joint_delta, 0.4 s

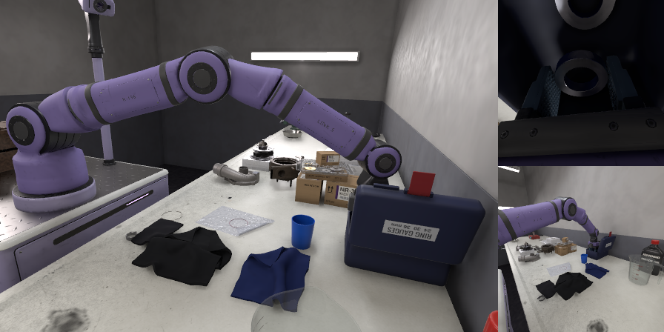R joints -8 67 11 53 -12 61 16, 1036 109 54, -1 -1 -100, 3 -100 1, 55. Camera 981 -566 402, -33 90 -29, 93 36 3

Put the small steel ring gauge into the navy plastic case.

R499524496497499478500485
